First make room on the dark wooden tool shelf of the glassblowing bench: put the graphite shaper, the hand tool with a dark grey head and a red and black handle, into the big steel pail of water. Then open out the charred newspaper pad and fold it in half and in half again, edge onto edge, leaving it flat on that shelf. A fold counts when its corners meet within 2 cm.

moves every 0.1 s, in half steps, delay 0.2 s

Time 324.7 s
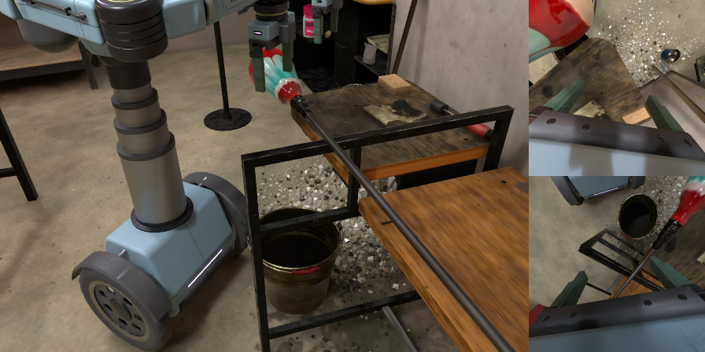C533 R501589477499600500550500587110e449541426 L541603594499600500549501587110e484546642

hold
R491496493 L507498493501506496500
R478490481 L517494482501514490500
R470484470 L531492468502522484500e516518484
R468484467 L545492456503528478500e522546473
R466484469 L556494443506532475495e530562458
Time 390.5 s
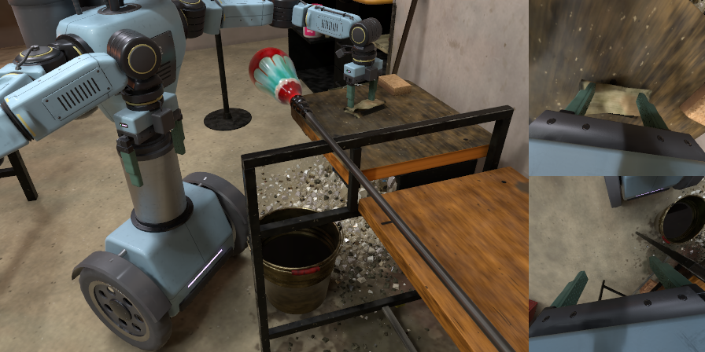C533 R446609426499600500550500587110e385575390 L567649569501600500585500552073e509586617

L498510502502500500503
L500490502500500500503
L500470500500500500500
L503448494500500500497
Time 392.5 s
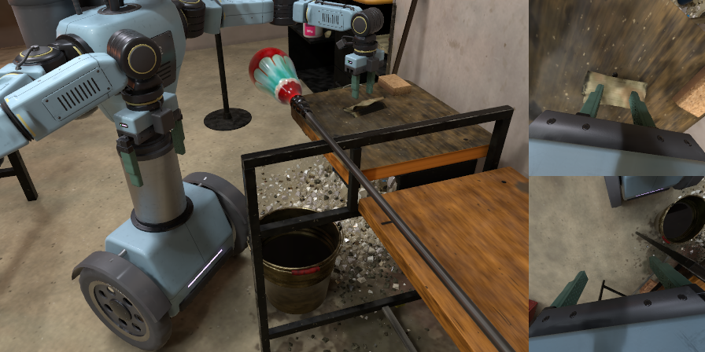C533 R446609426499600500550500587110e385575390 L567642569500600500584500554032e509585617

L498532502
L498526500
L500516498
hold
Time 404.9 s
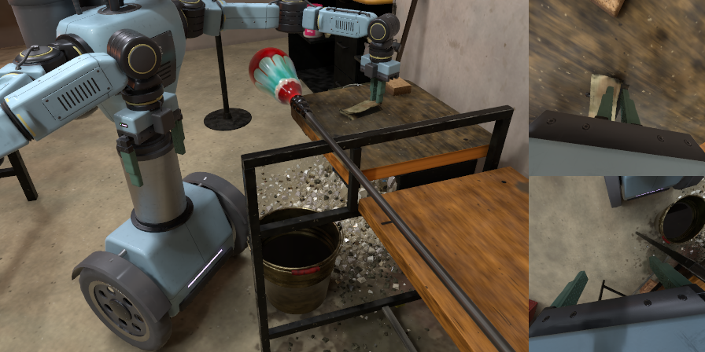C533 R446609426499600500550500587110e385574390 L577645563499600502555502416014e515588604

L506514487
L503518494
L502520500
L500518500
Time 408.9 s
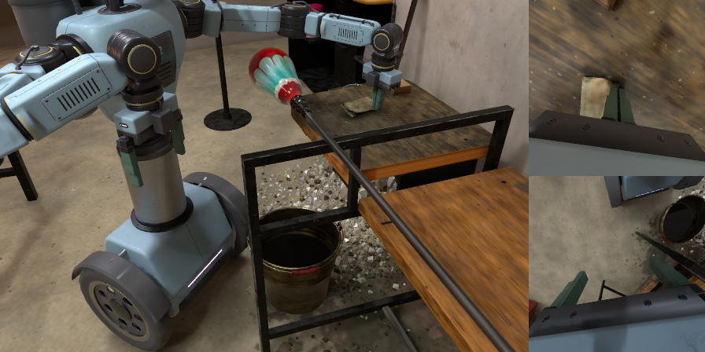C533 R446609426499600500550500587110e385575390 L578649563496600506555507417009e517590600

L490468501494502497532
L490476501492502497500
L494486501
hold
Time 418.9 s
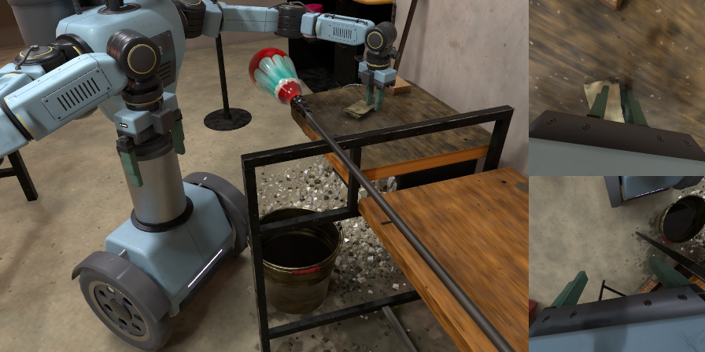C533 R446609426499600500550500587110e385574390 L576650565499600503551503414029e514592605

hold
hold
L500514500502500500496
L500514500504500503500
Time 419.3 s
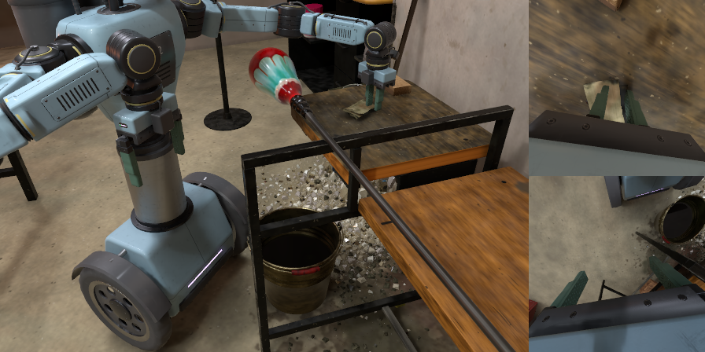C533 R446609426499600500550500587110e385575390 L576651565499600502550502414029e514592606

L500514500504500503495
L500514498
L500514500504500503496
L500516498
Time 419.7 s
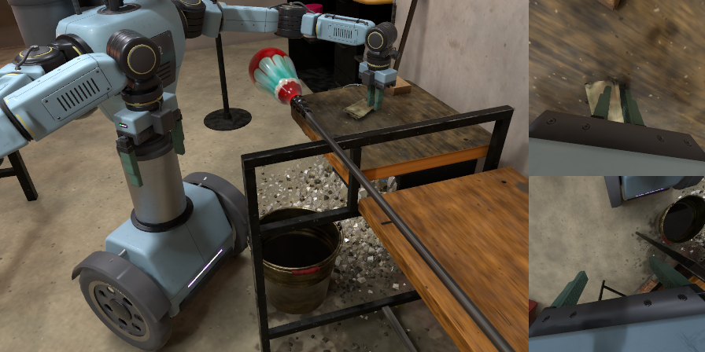C533 R446609426499600500550500587110e385575390 L576650564499600503551503414021e515592604

L500514500504500501497
L500514500502500500491
hold
L499514504502500502509
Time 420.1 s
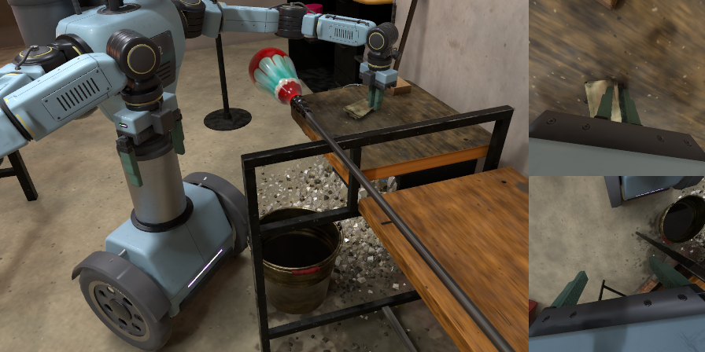C533 R446609426499600500550500587110e385575390 L576650563499600504551504414009e515592603

hold
hold
hold
hold
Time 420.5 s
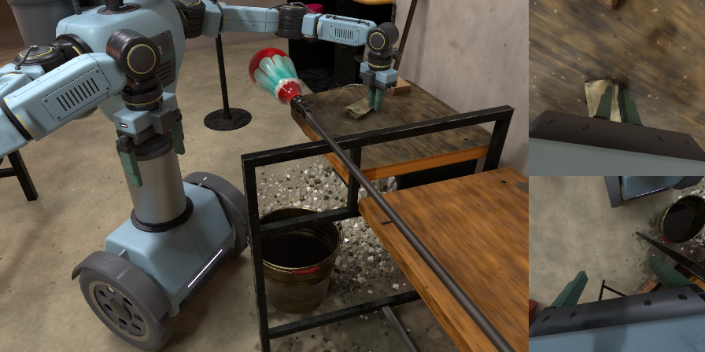C533 R446609426499600500550500587110e385575390 L576650564498600504551504414017e515592603

L500496500
L498488500502500500514
L494476499
L488468498498500498540
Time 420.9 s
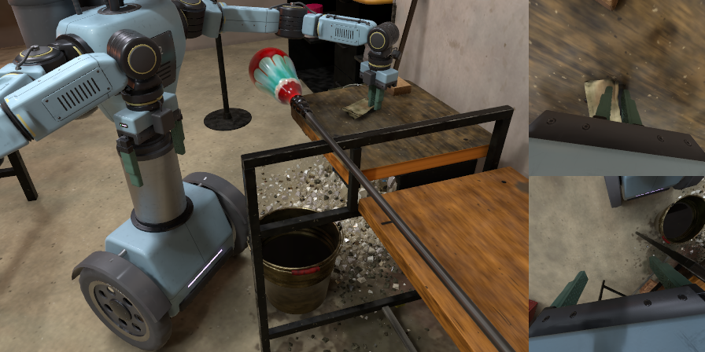C533 R446609426499600500550500587110e385575390 L576649564497600504551505414024e515591603

L480466497496500497537
L472466498496500497540
L472470496496500497531
L478478497496500499500
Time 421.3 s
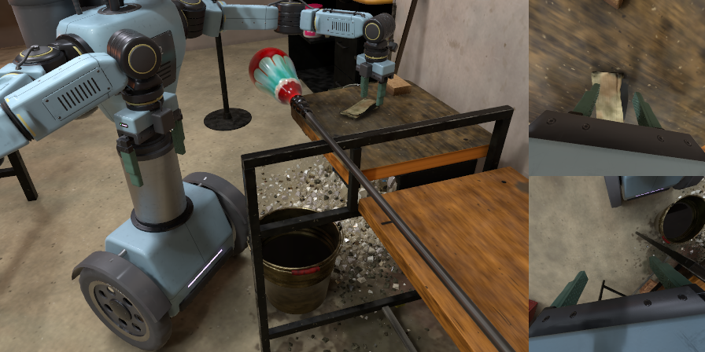C533 R446609426499600500550500587110e385575390 L572642563499600503551502414073e513589608

L488490498
hold
L500500500
hold
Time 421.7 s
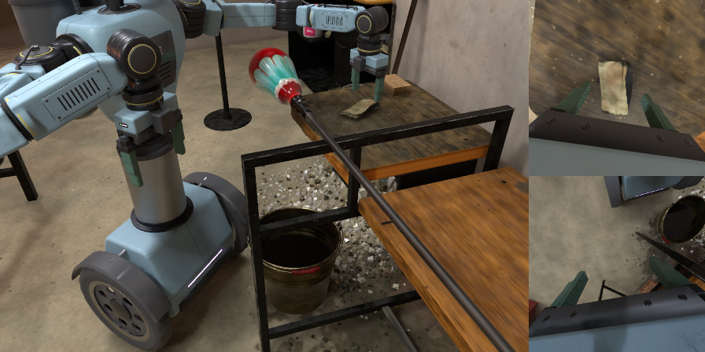C533 R446609426499600500550500587110e385575390 L569639563500600501551501414090e512588611

hold
L512502500500492500481
L524506501498484500460
L530508502498480498464
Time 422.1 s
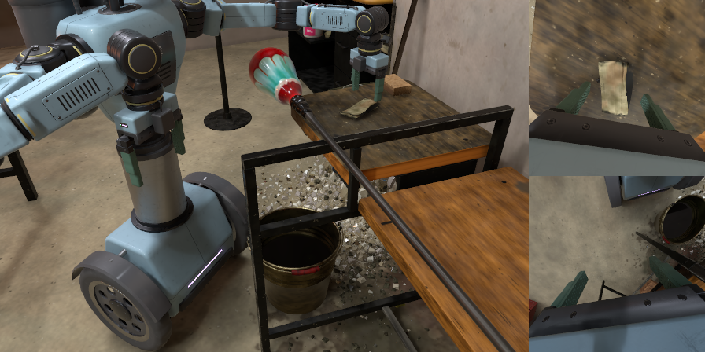C533 R446609426499600500550500587110e385575390 L570639563500600501553501415082e513588610

L532508502498480498460
L534506501498478500470
L532508500500480500480
L522514501500486498500
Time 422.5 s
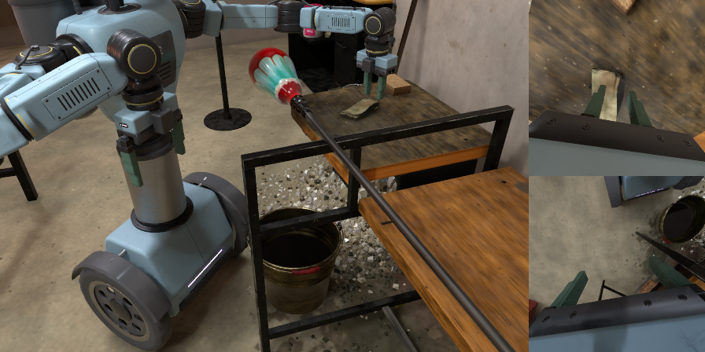C533 R446609426499600500550500587110e385575390 L577641563500600499565499424024e515589606

L510518499
L504512501500498500500
hold
hold
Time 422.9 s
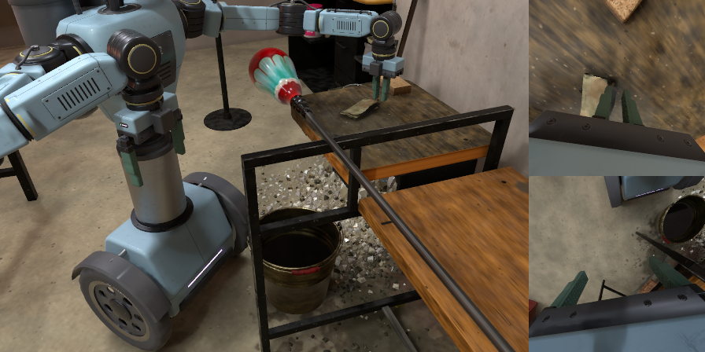C533 R446609426499600500550500587110e385575390 L580644563501600499570499429019e516590603

hold
L500506500
L500514500
L500518498
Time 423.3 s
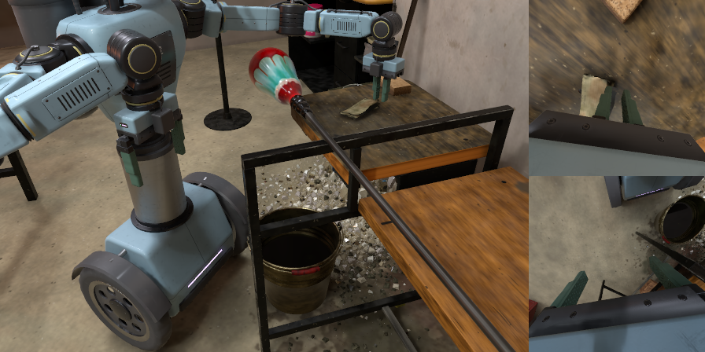C533 R446609426499600500550500587110e385575390 L580644563501600499570499429019e516590603

L502516498
L502514498
L502512498
L500512498
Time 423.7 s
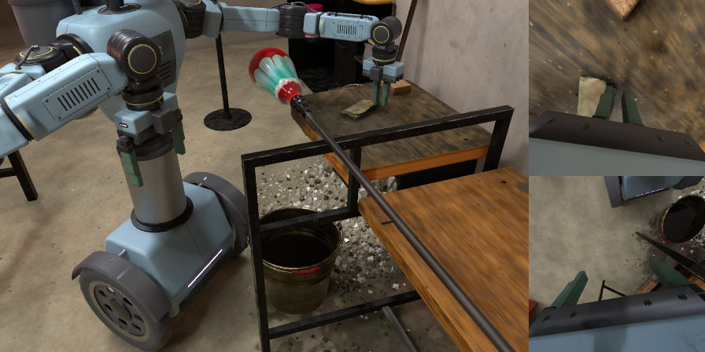C533 R446609426499600500550500587110e385575390 L581648563501600499570499429019e516592602

L500510500
L500506500
hold
hold
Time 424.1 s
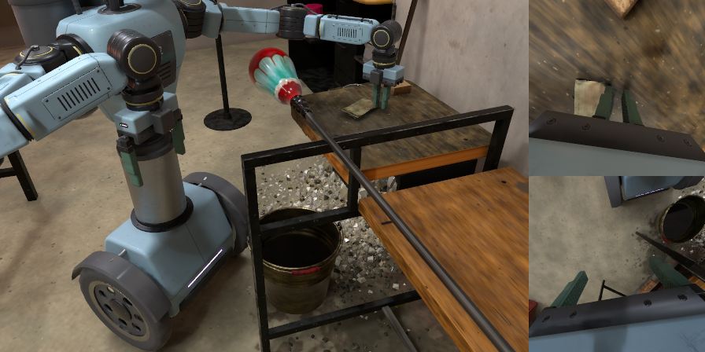C533 R446609426499600500550500587110e385575390 L581650563501600499570499429019e516592601

hold
L500502500
L500504500
L500506500
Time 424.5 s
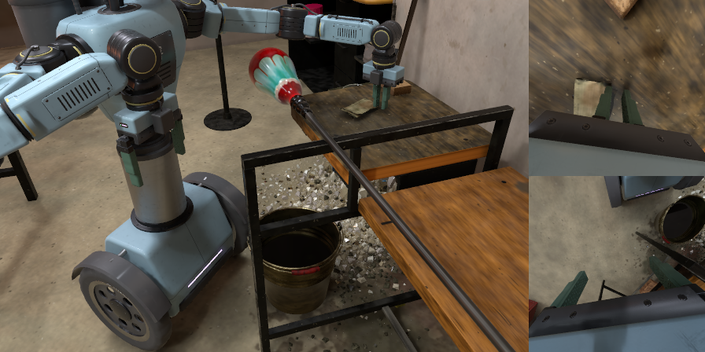C533 R446609426499600500550500587110e385575390 L581650563501600499570499429019e516592601

L500508500
L500508500
hold
hold
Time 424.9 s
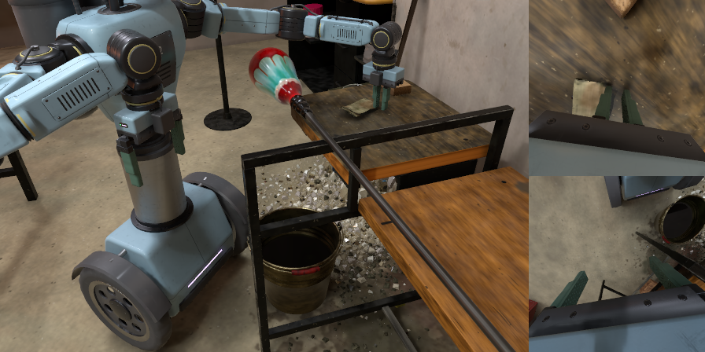C533 R446609426499600500550500587110e385574390 L581650563501600499570499429019e516593601

L500506500500500500495
L500508500
L498508502500500500494
L495508503
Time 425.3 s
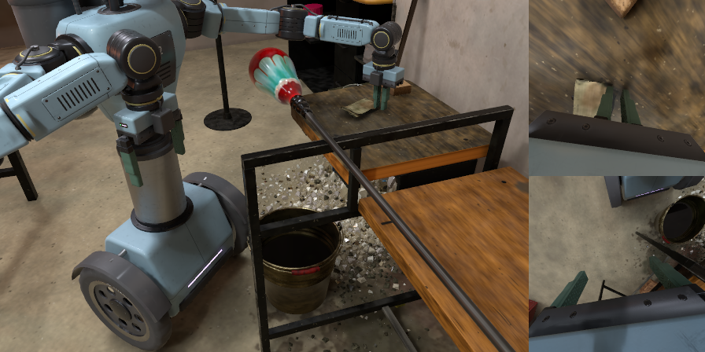C533 R446609426499600500550500587110e385575390 L581650563501600500570499429014e516593601

L495508505
L495508505
L495508507
hold
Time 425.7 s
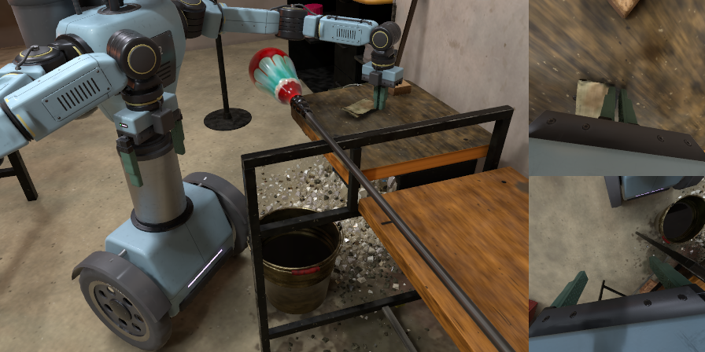C533 R446609426499600500550500587110e385575390 L580650563501600499570499429008e515593602

L497510504500500500503
L498510502500500500503
L497510504502500500497
hold
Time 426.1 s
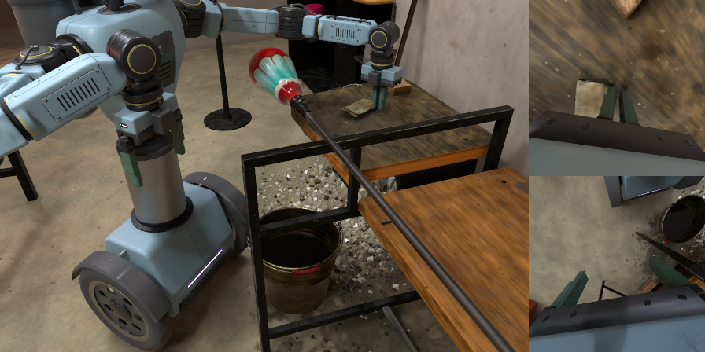C533 R446609426499600500550500587110e385575390 L580650564501600499570498429010e515593603

hold
hold
hold
L502506498500502500508
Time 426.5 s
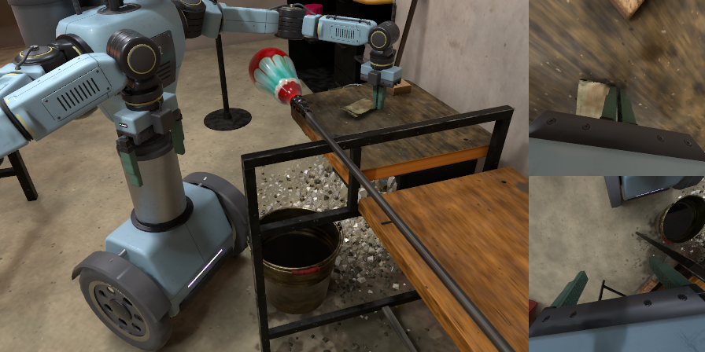C533 R446609426499600500550500587110e385575390 L579650564501600500570499429005e515593603

L505500495500502500511
L505486497500500500500
L502470498500498500520
L494458499
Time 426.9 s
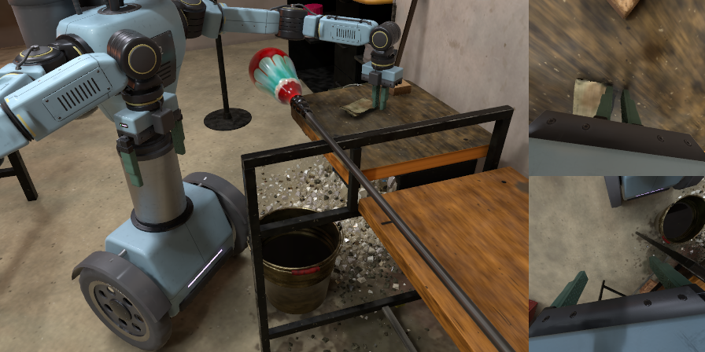C533 R446609426499600500550500587110e385575390 L580649563501600500570500428016e515592602

L484456498500500500540
L470458498500502500540
L460460498500502502540
L462466501500500502540
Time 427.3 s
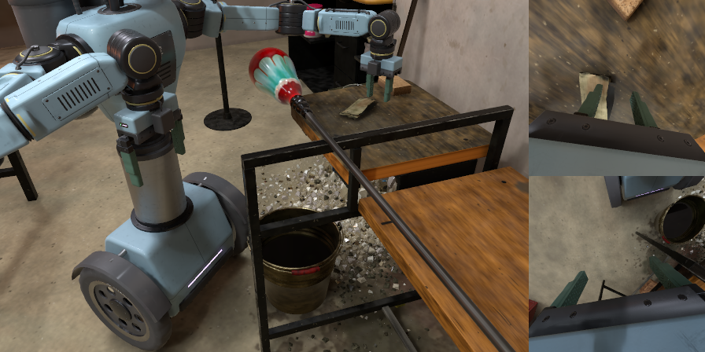C533 R446609426499600500550500587110e385575390 L577640563501600500570499428064e515589606

L472476500500500502531
L484488500
hold
hold
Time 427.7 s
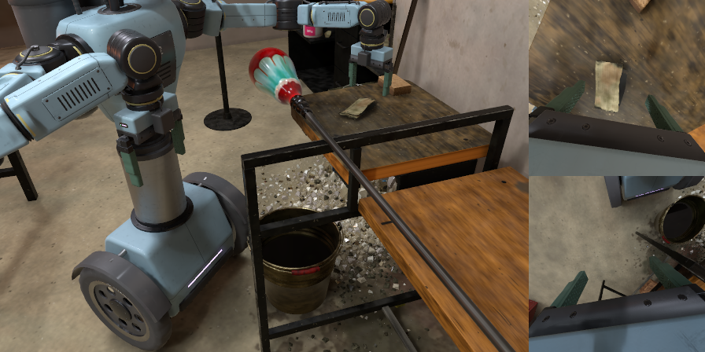C533 R446609426499600500550500587110e385575390 L571635563500600500570500428110e513588610

hold
L510508501500496500469
L520518505500492500460
L525524506500490500460
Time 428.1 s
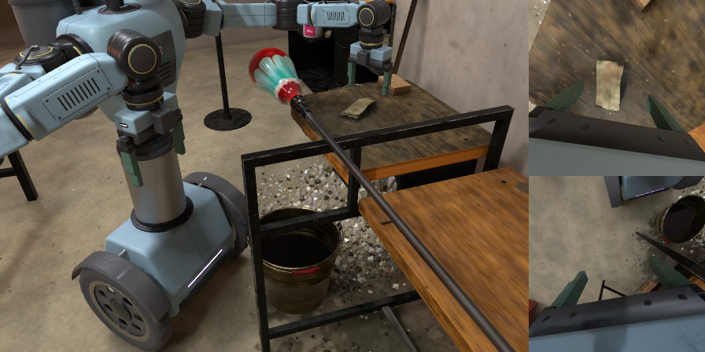C533 R446609426499600500550500587110e385575390 L571635563500600500571500429110e513588610

L525524508500490498460
L519524507500492498500
L516524504500494500500
L510522501500496500460
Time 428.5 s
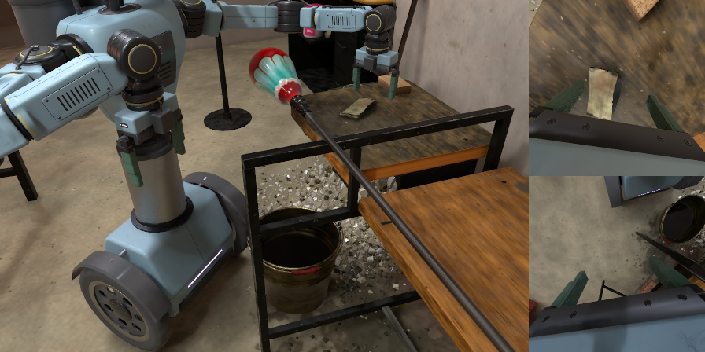C533 R446609426499600500550500587110e385575390 L576640564500600500575500434096e514590607

L504518501500500500460
L500510500500500498460
L500502500500500498471
L500500500500500500500
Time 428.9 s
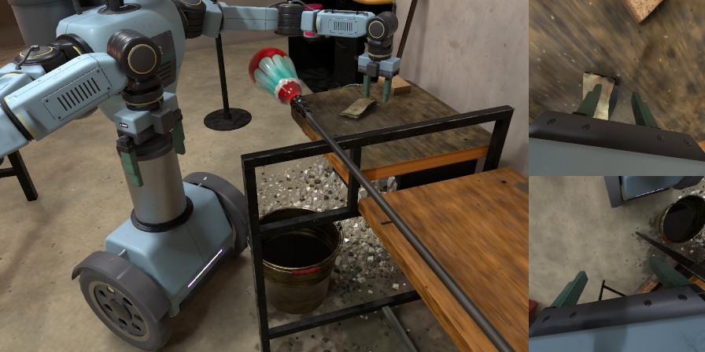C533 R446609426499600500550500587110e385575390 L577644565500600500576500435038e514591606

hold
hold
hold
L500502500500506500500
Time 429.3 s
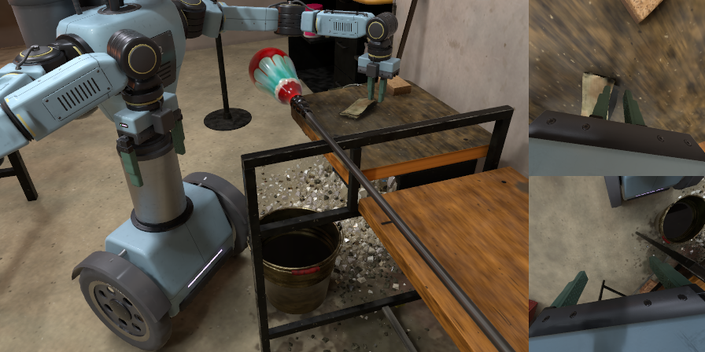C533 R446609426499600500550500587110e385575390 L577644565500600500576500435024e514591606

L500504498500512500500
L500508498500512500500
L500510498500510500500
L500514498
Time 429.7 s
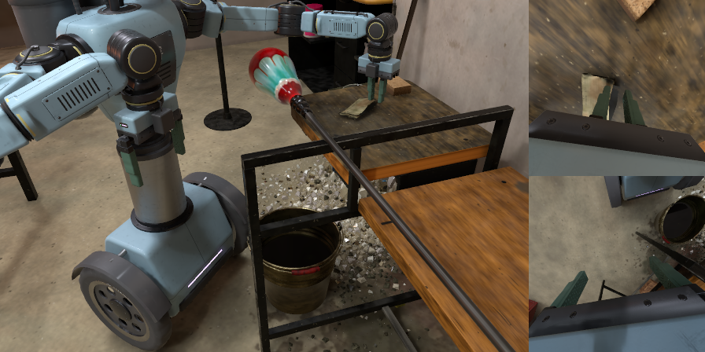C533 R446609426499600500550500587110e385575390 L577645564500600500572499431024e514591606

L500518500
L500518500
L500514500
L500508500
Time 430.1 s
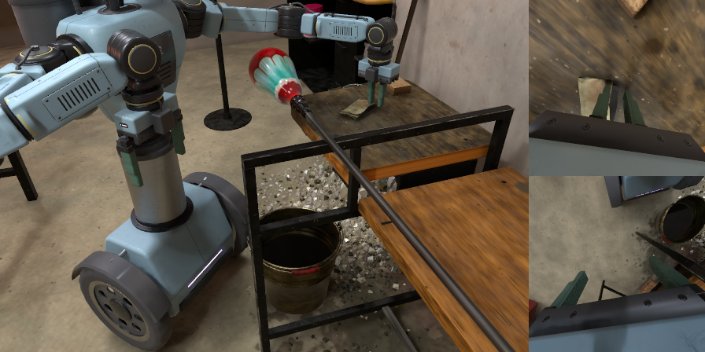C533 R446609426499600500550500587110e385575390 L577648564500600500570500429024e514592605

hold
hold
hold
hold
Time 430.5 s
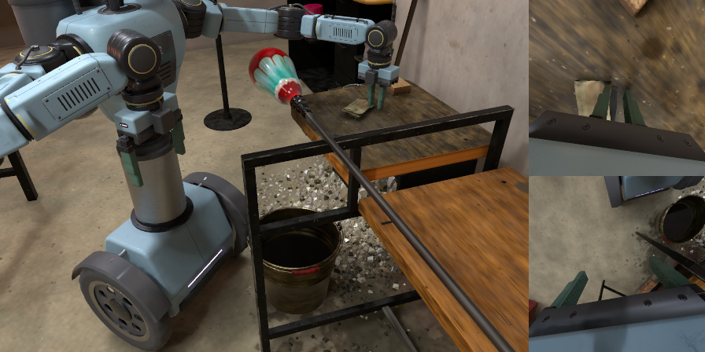C533 R446609426499600500550500587110e385575390 L577650564500600500570500429024e514593605

L500504500
L500506500
L500508500
hold
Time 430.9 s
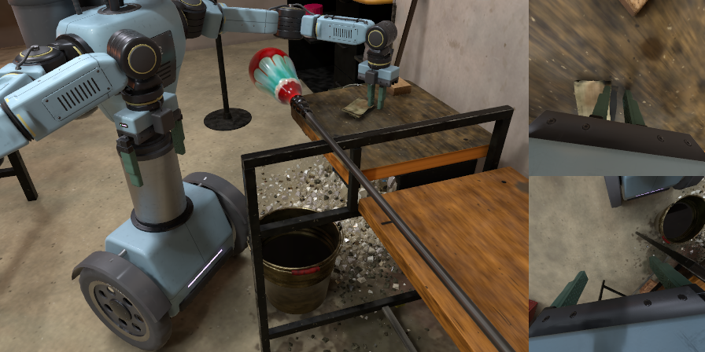C533 R446609426499600500550500587110e385575390 L577650564500600500570500429024e514593605

hold
hold
hold
hold
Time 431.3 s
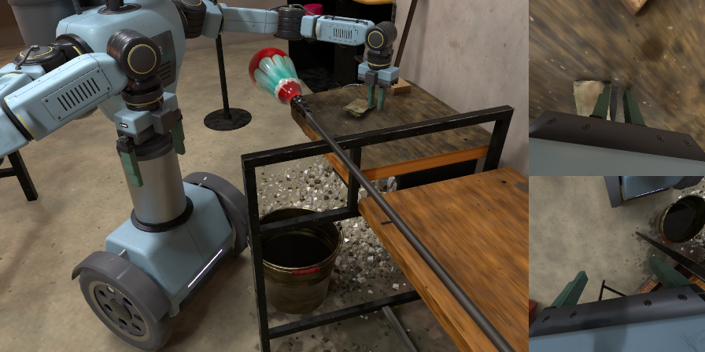C533 R446609426499600500550500587110e385575390 L577650564500600500570500429024e514593605

L500504502500500500494
L497504504
L495504505500500500489
hold
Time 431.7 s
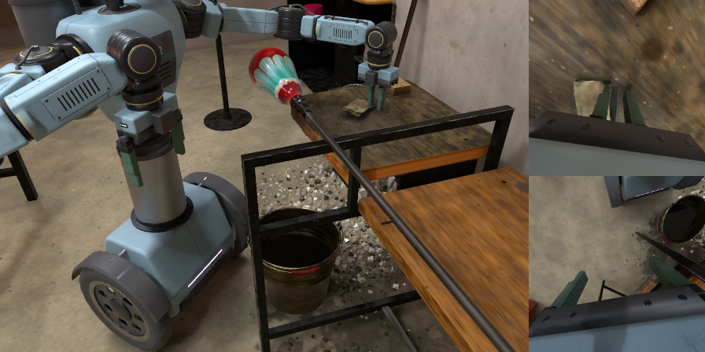C533 R446609426499600500550500587110e385575390 L577650564500600500570500429018e514593605

L497506504500500500497
L495506505
hold
L495506503
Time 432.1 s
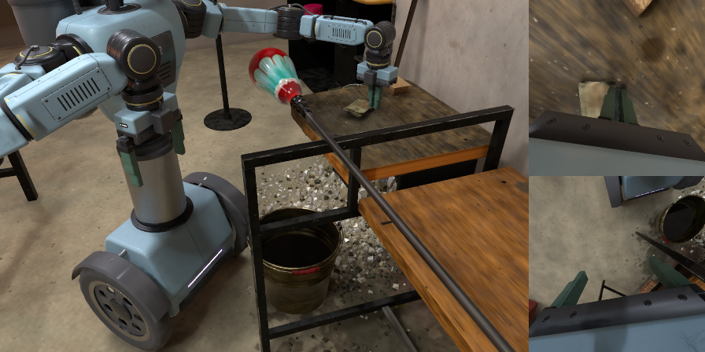C533 R446609426499600500550500587110e385575390 L576650565500600500570499429008e513593607

L495506505500500500492
L495506505
hold
hold
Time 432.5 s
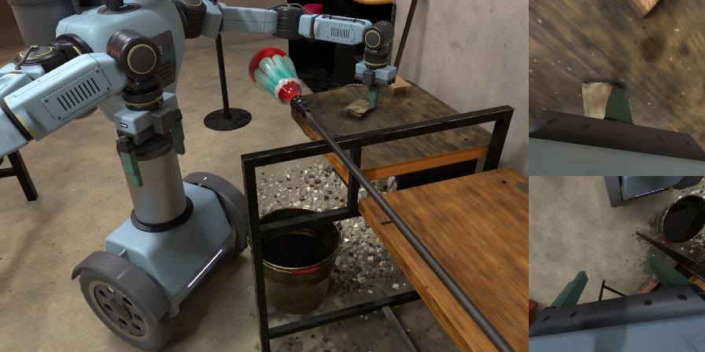C533 R446609426499600500550500587110e385575390 L576650566501600500570499429000e513593608

hold
hold
hold
hold
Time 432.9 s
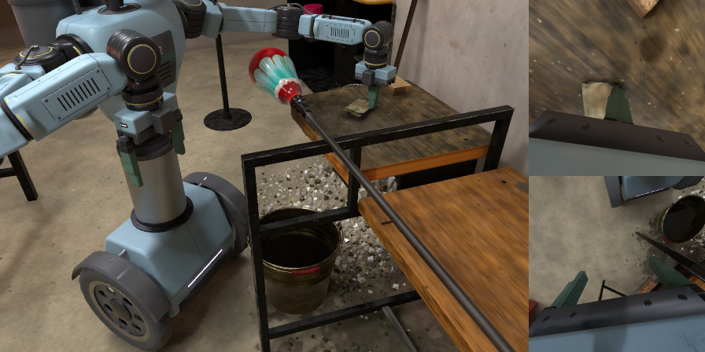C533 R446609426499600500550500587110e385575390 L576650566501600499570499429000e513593608

L500506502500500500510
L502506500
L505506497500500502516
L505506495
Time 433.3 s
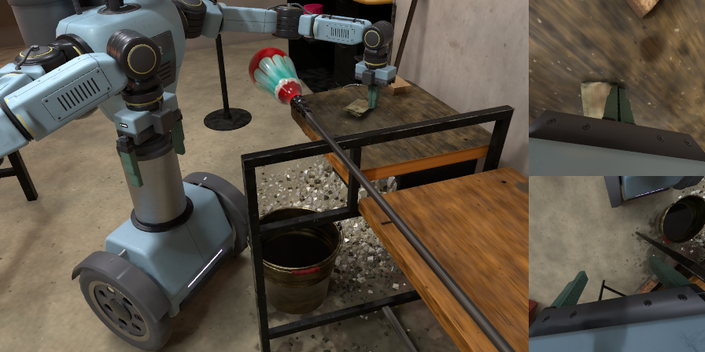C533 R446609426499600500550500587110e385575390 L576650566501600499570499429010e513593608

L505506495
L505508497502500502500
L503510496504500503500
hold
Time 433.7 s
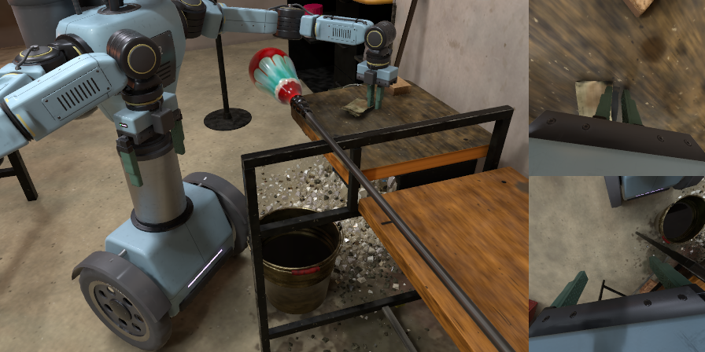C533 R446609426499600500550500587110e385575390 L577651565499600500570501429018e514594605

hold
hold
hold
L500510500502500502500
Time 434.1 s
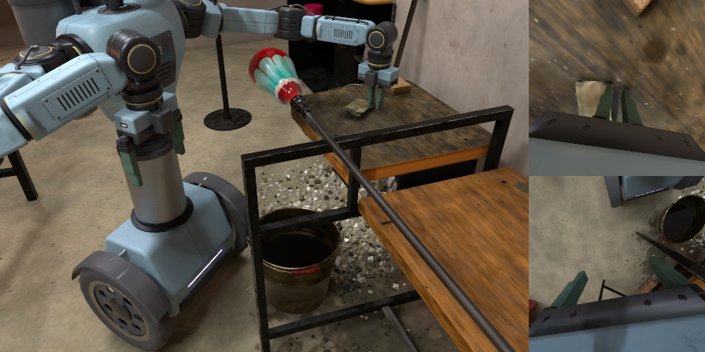C533 R446609426499600500550500587110e385575390 L577651565499600501570502429018e514594604

L500510500505500507500
L500510498505500505500
hold
L500512500
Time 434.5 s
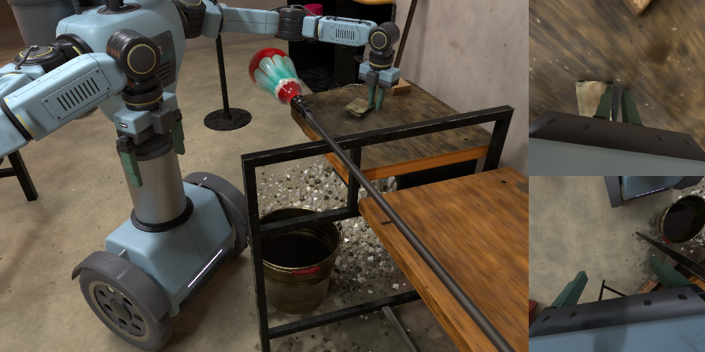C533 R446609426499600500550500587110e385575390 L577651565496600504570506429017e515593602

hold
hold
L500492500502500502503
L498480500502500502521
